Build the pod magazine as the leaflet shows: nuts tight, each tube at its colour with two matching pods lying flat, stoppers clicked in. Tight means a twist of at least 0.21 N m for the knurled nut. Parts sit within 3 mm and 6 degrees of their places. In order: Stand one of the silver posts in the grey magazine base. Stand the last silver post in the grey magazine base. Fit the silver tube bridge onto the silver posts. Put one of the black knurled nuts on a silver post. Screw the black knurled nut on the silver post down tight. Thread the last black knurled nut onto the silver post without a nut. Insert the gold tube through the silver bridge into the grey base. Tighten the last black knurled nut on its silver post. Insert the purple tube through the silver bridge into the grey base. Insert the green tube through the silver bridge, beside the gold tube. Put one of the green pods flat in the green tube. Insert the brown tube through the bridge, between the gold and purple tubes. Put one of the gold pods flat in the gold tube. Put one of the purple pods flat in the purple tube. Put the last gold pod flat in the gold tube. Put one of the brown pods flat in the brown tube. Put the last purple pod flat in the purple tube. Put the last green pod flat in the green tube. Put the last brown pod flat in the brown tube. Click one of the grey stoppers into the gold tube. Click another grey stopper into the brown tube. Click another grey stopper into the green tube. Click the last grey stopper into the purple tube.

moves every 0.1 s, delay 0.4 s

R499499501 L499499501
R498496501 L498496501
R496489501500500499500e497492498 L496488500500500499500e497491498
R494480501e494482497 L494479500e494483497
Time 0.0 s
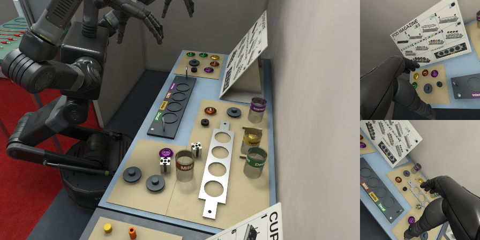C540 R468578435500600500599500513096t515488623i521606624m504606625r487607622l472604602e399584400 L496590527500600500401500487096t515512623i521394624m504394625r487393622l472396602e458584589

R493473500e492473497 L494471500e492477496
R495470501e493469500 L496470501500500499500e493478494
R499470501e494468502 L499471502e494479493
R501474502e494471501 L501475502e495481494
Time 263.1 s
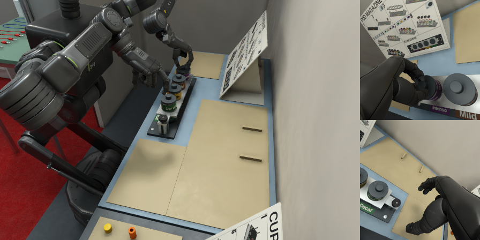C540 R475612421501600500597499475080t515499625i524595625m506594625r490540566l479539559e423575354 L502635498501600502404502472014t515469624i523439625m506440625r490457556l478459551e491568565

L499499501t500492498i500503499m500505498
L500500501499500500500t500497500i500501500m500502500
L500501500t500501500i500499500m500499500
Lt500501500i500498500m500499500
Lt500502500i500498500m500498500
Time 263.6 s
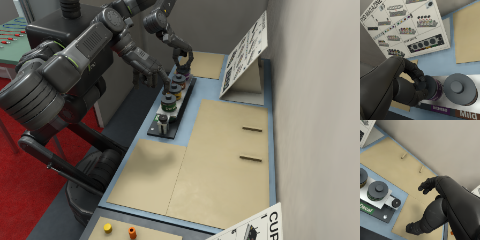C540 R475612421500600500597500475080t515499625i524595625m506594625r490540566l479539559e423575354 L502635498501600502404501473014t515469624i523439625m506440625r490457556l478459551e491568565

Lt500502500i500497500m500497500
Lt500506500i500494500m500492500r500501501l500501501
L499499501t500512499i500489500m500488499r500503503l501502503
Lt500520499i500485500m500484500r500502506l500502505
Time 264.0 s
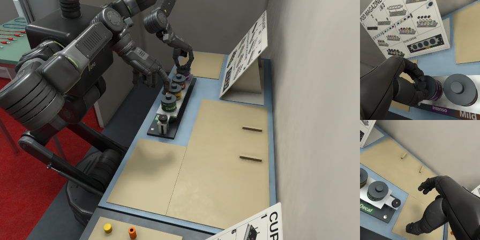C540 R475612421501600500597499475080t515499625i524595625m506594625r490540566l479539559e423575354 L502635498501600501404501472017t515471625i524438625m507438625r490457556l478459551e491568566

L499496503500501499500t500522499i500482500m500483500r500501504
L499482510500506499500t500518500i500482500m500482500r500500503l500500502
L498468519500511500500t500512500i500485500m500485500r500500502l501500502
L497464526499515500500t500505501r500500502
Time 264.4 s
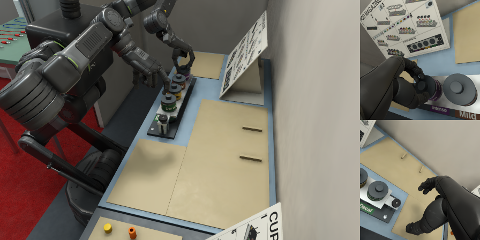C540 R475612421500600500597500475080t515499625i524595625m506594625r490540566l479539559e423575354 L502635498500600501404501473034t515479624i524429625m507429625r490459558l479460553e491568566

L497470528499516501500r500500502e465503550
L498476527500516501500r500500502l500500502
L498478526500515500500r500500502
L499480525500515500500r500500502l500500502
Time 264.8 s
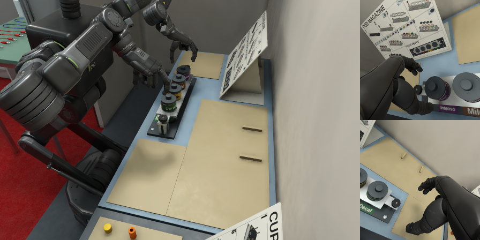C540 R475612421500600500597500475080t515499625i524595625m506594625r490540566l479539559e423575354 L502627503501600501402501482077t515500624i524408625m507408625r490460562l479461556e486567573

L499482524500514500500
L498486524500514500500
L498490523500514500500
L499494516500509500500
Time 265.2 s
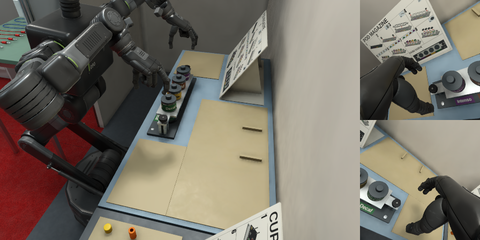C540 R475612421500600500597499475080t515499625i524595625m506594625r490540566l479539559e423575354 L501617513501600500400501504079t515501625i524406625m507406625r490460565l478461559e473570592

hold
hold
hold
hold
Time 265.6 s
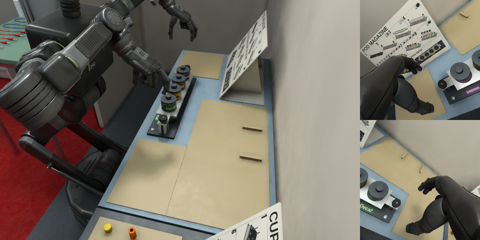C540 R475612421500600500597499475080t515499625i524595625m506594625r490540566l479539559e423575354 L501612523501600500403501523079t515501625i524406625m507406625r490460566l479461559e461579604

hold
hold
L500500499
hold
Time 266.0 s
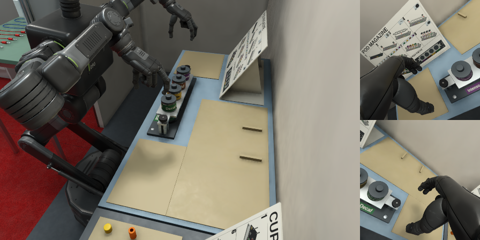C540 R475612421500600500597499475080t515499625i524595625m506594625r490540566l479539559e423575354 L501612523501600500403501524079t515501625i524406625m507406625r490460566l479461559e459581605

hold
hold
hold
hold
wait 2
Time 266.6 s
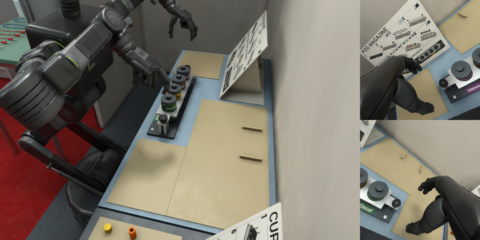C540 R475612421500600500597499475080t515499625i524595625m506594625r490540566l479539559e423575354 L501612523500600500403500524079t515501625i524406625m507406625r490460566l479461559e459581605

hold
hold
hold
hold
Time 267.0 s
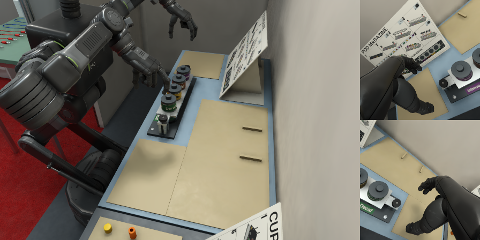C540 R475612421501600500597499475080t515499625i524595625m506594625r490540566l479539559e423575354 L501612523500600500403501524079t515501625i524406625m507406625r490460566l479461559e459581605

hold
hold
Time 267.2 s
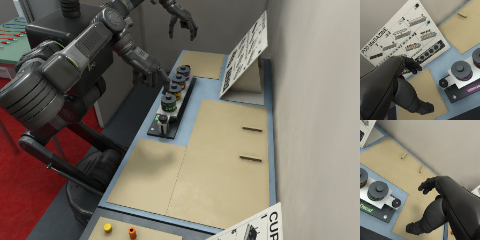C540 R475612421500600500597499475080t515499625i524595625m506594625r490540566l479539559e423575354 L501612523501600500403501524079t515501625i524406625m507406625r490460566l479461559e459581605

hold
L499499499
done
